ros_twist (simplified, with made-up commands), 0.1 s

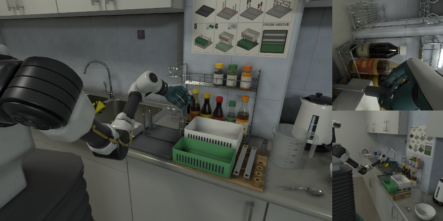R 632 -336 1023, 2 -71 -71, 99 -7 9, 15, tips 15 31 124, 21 61 126, 4 61 125, -12 56 122, -27 57 109. Base. Camera -266 -457 1376, 90 21 -38, 22 -98 -1

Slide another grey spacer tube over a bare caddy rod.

twist: {linear: {x: 0.004, y: -0.001, z: -0.026}, angular: {x: 0.01, y: -0.02, z: 0.00}}
gripper: {position: 0.000}
thumb: {thumb_x: 0.000, thumb_y: 0.000, thumb_z: 0.000}
index: {index_x: 0.000, index_y: 0.000, index_z: 0.000}
middle: {middle_x: 0.000, middle_y: 0.000, middle_z: 0.000}
ring: {ring_x: 0.000, ring_y: 0.000, ring_z: 0.000}
little: {little_x: 0.000, little_y: 0.000, little_z: 0.000}
cmd_vel: {linear: {x: 0.000, y: 0.000}, angular: {z: 0.00}}
